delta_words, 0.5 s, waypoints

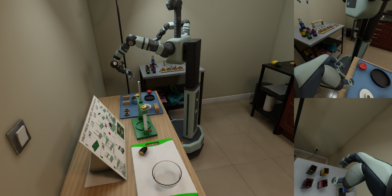R 51 376 2077, -10 99 -5, -91 -7 41, 40, tips 12 13 104, 20 66 105, 6 66 105, -8 34 55. L -176 528 1482, 50 68 -54, -53 -25 -81, 22, tips 13 -15 104, 13 -63 105, 5 -37 62, -9 -34 56. Base. Camera 1529, -3 45 89, 100 7 0

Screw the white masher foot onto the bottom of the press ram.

R right 0 close 1t500500500i500500500m500501500r500500500 L right 14 down 67 near 84 tipnear 7 cw 31 tipright 19 open 1t500499500i500499500m500500500r500500500 B500500500
